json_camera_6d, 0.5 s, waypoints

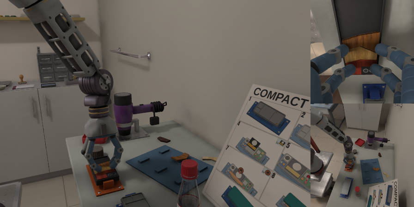R -156 186 767, 7 99 13, 92 -12 38, 41, tips 18 -29 147, 18 28 147, -18 20 145, -18 -19 145. Base. Camera 436, -1 -96 -27
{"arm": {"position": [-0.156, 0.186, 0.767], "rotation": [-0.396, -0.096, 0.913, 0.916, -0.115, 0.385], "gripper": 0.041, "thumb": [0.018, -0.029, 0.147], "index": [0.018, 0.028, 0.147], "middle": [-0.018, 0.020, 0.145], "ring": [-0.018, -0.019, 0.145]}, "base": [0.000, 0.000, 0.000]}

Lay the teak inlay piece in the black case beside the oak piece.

{"arm": {"position": [-0.155, 0.186, 0.767], "rotation": [-0.396, -0.086, 0.914, 0.915, -0.116, 0.385], "gripper": 0.052, "thumb": [0.018, -0.034, 0.147], "index": [0.018, 0.034, 0.147], "middle": [-0.018, 0.034, 0.146], "ring": [-0.018, -0.034, 0.147]}, "base": [0.000, 0.000, 0.000]}
